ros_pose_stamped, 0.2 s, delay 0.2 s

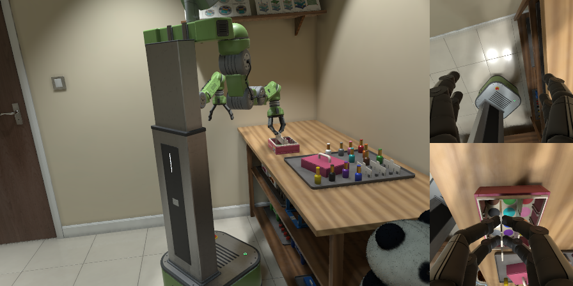R 521 -77 92, -18 -23 -96, 79 -61 0, 0, tips 18 -7 146, 18 7 146, -18 7 146, -18 -7 146. L 474 343 146, 0 0 -100, 62 -79 0, 126, tips 18 74 147, 18 -74 147, -18 -74 147, -18 74 147. Base. Camera -961 -1215 581, 63 72 -27, 74 -67 -8
right_pose: {position: {x: 0.5206, y: -0.0768, z: 0.0921}, orientation: {x: 0.886, y: 0.438, z: -0.134, w: 0.065}}
right_gripper: {position: 0.0000}
right_thumb: {thumb_x: 0.0185, thumb_y: -0.0068, thumb_z: 0.1463}
right_index: {index_x: 0.0184, index_y: 0.0069, index_z: 0.1464}
right_middle: {middle_x: -0.0184, middle_y: 0.0070, middle_z: 0.1460}
right_ring: {ring_x: -0.0184, ring_y: -0.0067, ring_z: 0.1462}
left_pose: {position: {x: 0.4737, y: 0.3426, z: 0.1464}, orientation: {x: 0.945, y: 0.328, z: 0.000, w: 0.000}}
left_gripper: {position: 0.1261}
left_thumb: {thumb_x: 0.0184, thumb_y: 0.0740, thumb_z: 0.1466}
left_index: {index_x: 0.0184, index_y: -0.0741, index_z: 0.1465}
left_middle: {middle_x: -0.0184, middle_y: -0.0741, middle_z: 0.1465}
left_ring: {ring_x: -0.0184, ring_y: 0.0741, ring_z: 0.1465}
base: {forward: 0.0000, left: 0.0000, turn_left: 0.000}

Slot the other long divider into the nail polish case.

right_pose: {position: {x: 0.5206, y: -0.0773, z: 0.0807}, orientation: {x: 0.886, y: 0.439, z: -0.134, w: 0.065}}
right_thumb: {thumb_x: 0.0185, thumb_y: 0.0038, thumb_z: 0.1412}
right_index: {index_x: 0.0184, index_y: -0.0090, index_z: 0.1384}
right_middle: {middle_x: -0.0184, middle_y: -0.0080, middle_z: 0.1384}
right_ring: {ring_x: -0.0184, ring_y: 0.0083, ring_z: 0.1386}
left_pose: {position: {x: 0.4737, y: 0.3428, z: 0.1462}, orientation: {x: 0.945, y: 0.328, z: 0.001, w: 0.000}}
